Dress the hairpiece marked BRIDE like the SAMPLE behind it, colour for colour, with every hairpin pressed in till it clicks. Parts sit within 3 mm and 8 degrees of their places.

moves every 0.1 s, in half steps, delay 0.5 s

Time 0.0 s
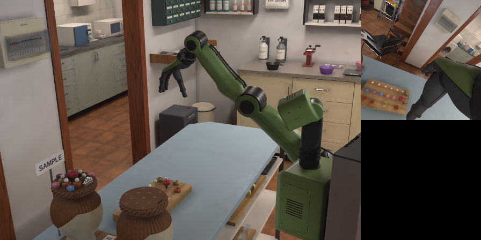C519 R486603639500600500424500565096t515488623i521606624m504606625r487607622e556606611

hold
Rm500498500
Ri498500500m500481499r500489501
Ri496500500m500456485r500458494
Ri495500500m502445462r502436467
Rm502458456r503449447
Ri498500500m502482468r502477457
Rr501496479
Rm500499494r500499493
Rm500500496r500500495
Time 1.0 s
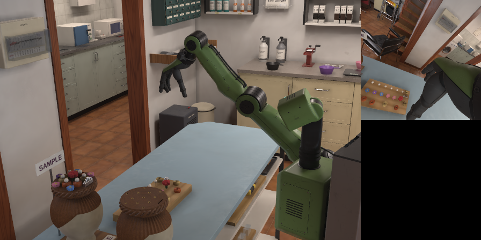C519 R486603639500600500424500565086t515488623i518605624m504573618r487578620e556606611

R500498500r500501496
R500490500e500490500
R500480500e500480500
R500468500e500470500
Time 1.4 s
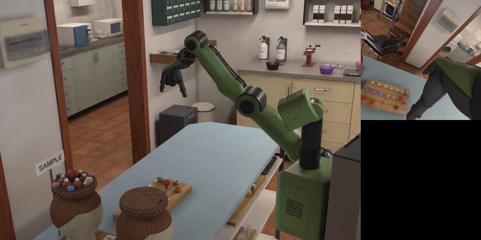C519 R487603639500600500424500565072t515488623i516605624m506544578r490539570e556606611

R500460500e500460500
R500452500e501452498
R498446499e505448496
R498444499e506448494
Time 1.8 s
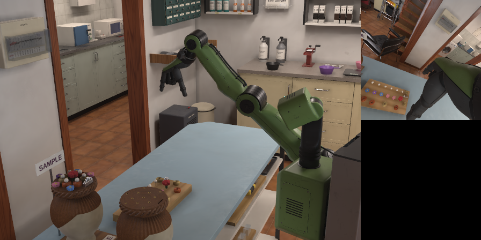C519 R487601639500600500424500565072t515488623i516605624m506544575r490540566e556604611

R498448499e504450498
R497450501e503452499
R496452502e501454498
R497452501e500454500
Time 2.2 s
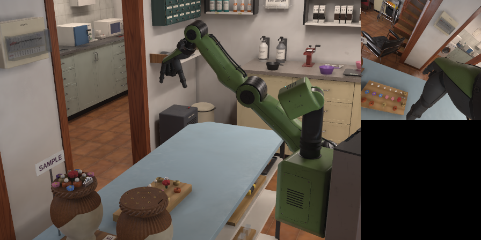C519 R487591639500600500424499565072t515488623i516605624m506544575r490540566e557594610

R497454501e500456500
R497454501e500456500
R497454501e500456500
R498450499e501454498
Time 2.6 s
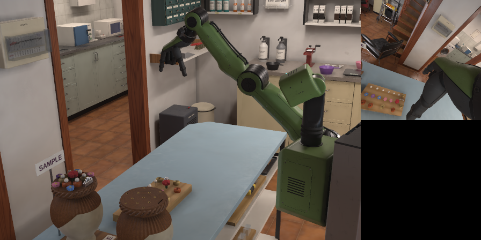C519 R487581639499600501424499565072t515488623i516605624m506544575r490540566e557583610

R498450499e501454498
R500452500e500454500
R499452502e500454500
R496452502e501454498
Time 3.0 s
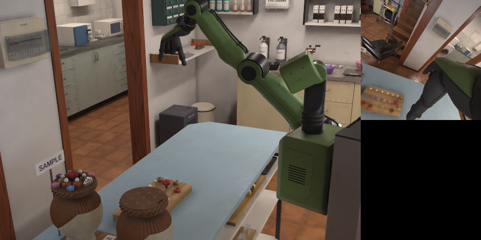C519 R487571639499600501424499565072t515488623i516605624m506544575r490540566e557574610

R497452501e500454500
R498450499e501454498
R498452499e501454498
R497454501e500456500
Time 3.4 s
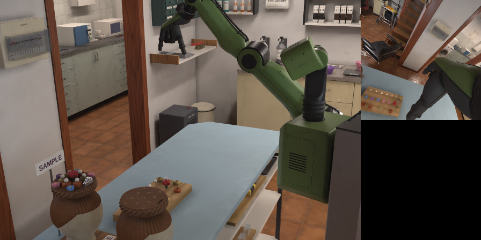C519 R487561639499600501424499565072t515488623i516605624m506544575r490540566e557564610

R497460501e496460502
R499468502e494468506
R499478502e496478502
R500490500
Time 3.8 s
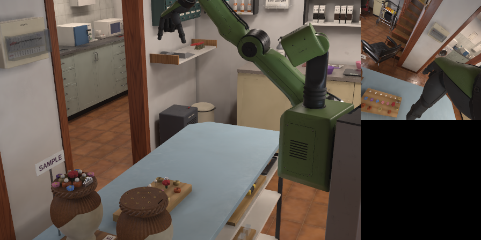C519 R487551639499600501424499565072t515488623i516605624m506544575r490540566e557553610

hold
hold
hold
hold
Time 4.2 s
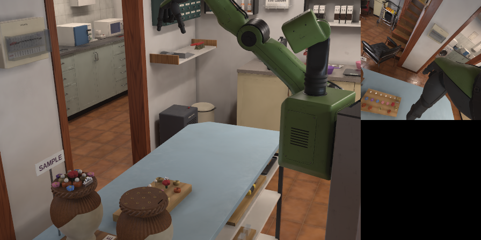C519 R486544639500600500424500565072t515488623i516605624m506544575r490540566e556546611

B500500502
B501500508
B501500516
B502500525
R497500498 B503500532
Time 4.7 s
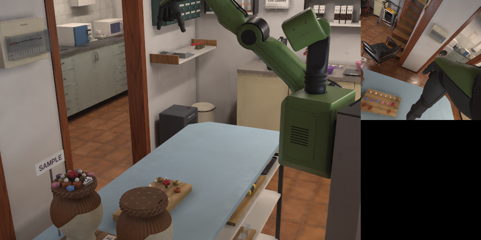C519 R486544639500600500424500565072t515488623i516605624m506544575r490540566e556546611

B504500539
B504500545
R499500497 B504500551
B505500557
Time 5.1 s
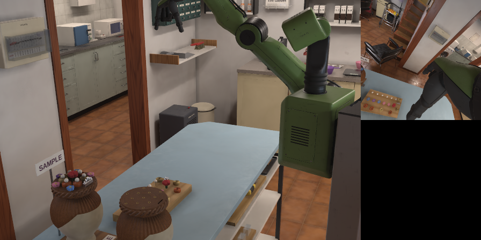C519 R483544635500600500421500562072t515488623i516605624m506544575r490540566e553546609

B506500563
B506500568
R498500499 B506500572
B506501576
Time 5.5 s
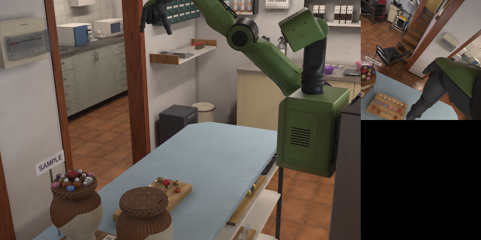C519 R472544621500600500415500553072t515488623i516605624m506544575r490540566e547546605

B507501579
B507501581
B508501584
B508501585
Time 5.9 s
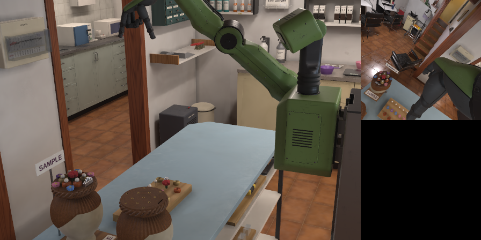C519 R457544592500600500406500533072t515488623i516605624m506544575r490540566e532546591

R499500497 B508501585
B507501585
B507501584
B507501582
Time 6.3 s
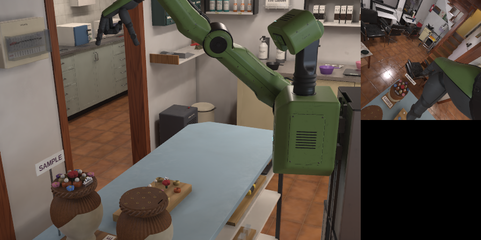C519 R448544557500600500400500509072t515488623i516605624m506544575r490540566e521546574

B507501579
B507501576
B506501573
B506501569
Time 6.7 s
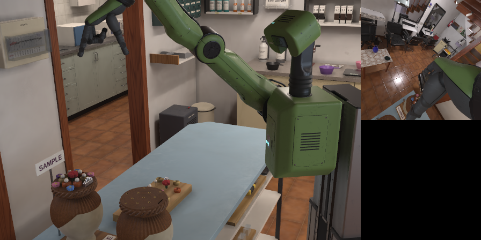C519 R447544519500600500401500484072t515488623i516605624m506544575r490540566e514546554

R502498501 B505501564
B505501559
B504501553
B504501547
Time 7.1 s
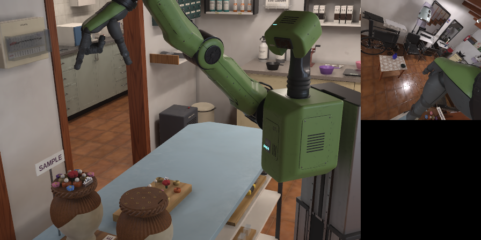C519 R455544485500600500408500462072t515488623i516605624m506544575r490540566e512546535

R499500502 B503501540
B503501533
B502501526
R499498502 B502500519
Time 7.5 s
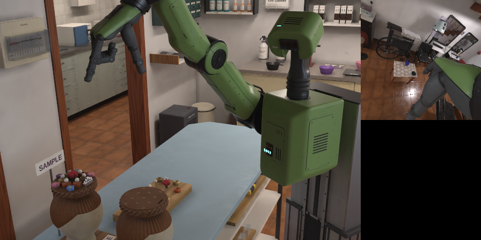C519 R467544461500600500416500446072t515488623i516605624m506544575r490540566e514546520

R498498503 B501500511
B499500503
B490501492
B477501481
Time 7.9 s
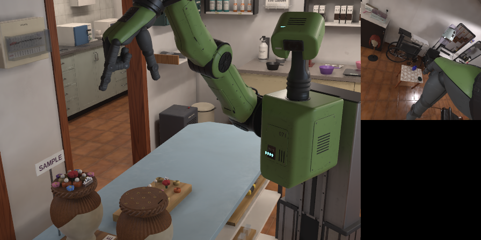C519 R475544448500600500422500437072t515488623i516605624m506544575r490540566e516546512

B463501473
R511492513 B452502466
B443502457
B439502453
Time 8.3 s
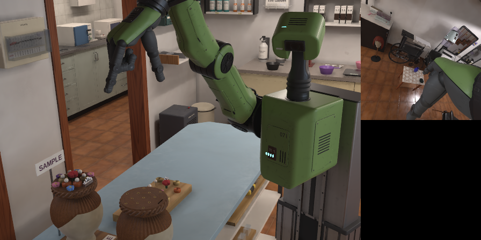C519 R476544447500600500423500437072t515488623i516605624m506544575r490540566e517546512

R500500500 B438502452
B441503451
B448502456
R499500497 B457502465
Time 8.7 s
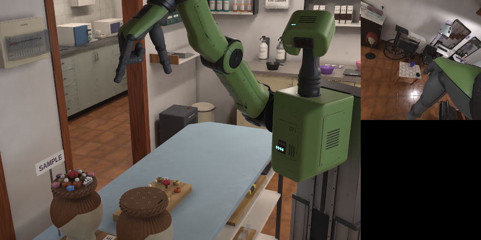C519 R481543473500600500416500446072t515488623i516605624m506544575r490540566e529546532

B470501476
B484500488
R493506489
hold
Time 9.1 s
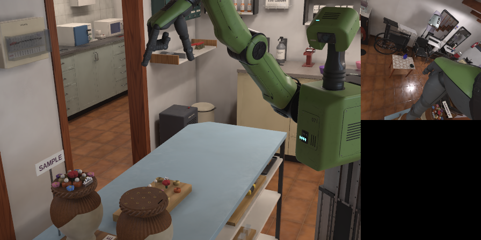C519 R493543504500600500409500458072t515488623i516605624m506544575r490540566e547546555

R493504496
hold
hold
hold
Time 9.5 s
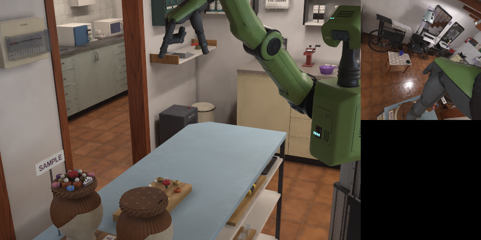C519 R499543513500600500407499462072t515488623i516605624m506544575r490540566e555546561

hold
hold
hold
hold
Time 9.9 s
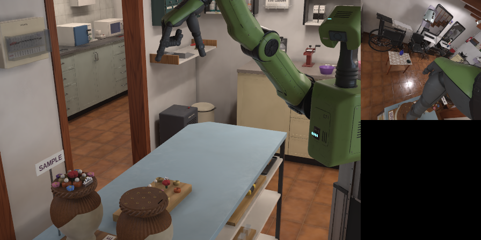C519 R498543513500600500407500462072t515488623i516605624m506544575r490540566e555546561

R482512510498502496500t500508501i500492501
R458528519494506494500t500512501i500489501
R430552531491510488500t500512501i500488501
R415570545489514487500t500512500i500487500
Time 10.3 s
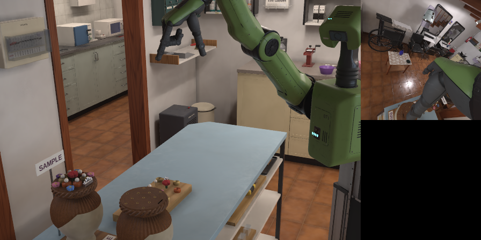C519 R497544513500600500407500462072t515488623i516605624m506544575r490540566e555546562

R412584554489516487500t500513500i500486500
R416590559489518487500t500513500i500487500
R422594561490520489500t500504500i500496500
R431596561492520490500t501516498i501484498m500500497r500500498
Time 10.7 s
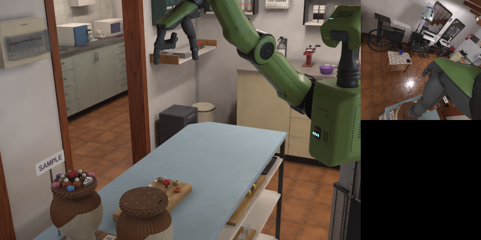C519 R490549516504600496406503466055t515499624i516594625m506544575r490540566e547552563

R436600564494522490500t500503500i500498500m500499500r500500499
R440602569496522491500t499503500i499500500r500500501
R447604573497522493500t499497501m500500501r500500501
R454604573499522495500
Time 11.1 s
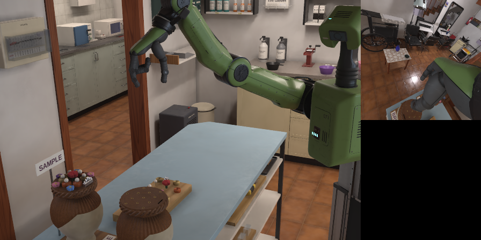C519 R472568528512598487403509479035t515512624i516580625m506544575r490540566e532572568

R462604575500522493500
R467606578501524494500
R472608581502524497500
R477608582504522498500
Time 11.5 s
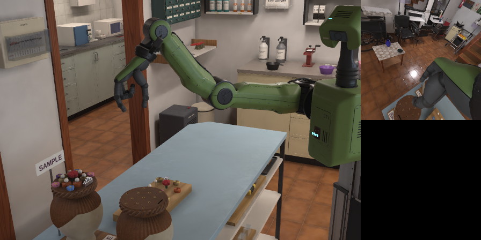C519 R460590542516597481401515494028t515517624i515577625m506543574r490540566e523592575

R483606583505522499500
R489606584507522500500
R495604586507522500500
R500604586509522501500
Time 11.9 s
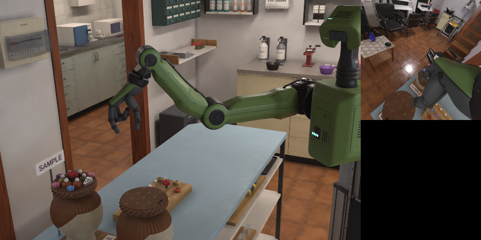C519 R452613559516596478402519511029t515516625i515577625m506544574r490540566e520611585

R504604586510520503500
R506602587511518504500
R509600587511516504500
R512602586513516505500
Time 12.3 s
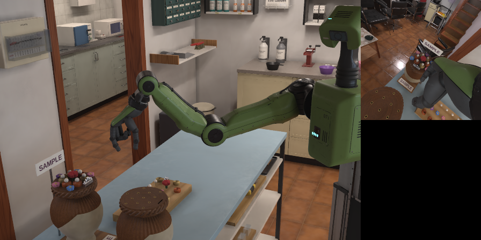C519 R450636576513597480406519528029t515516625i515577625m506544574r490540566e522630596

R512604586513512505500
R511604583513510505500
R509608575512506507500
R508614568512502507500
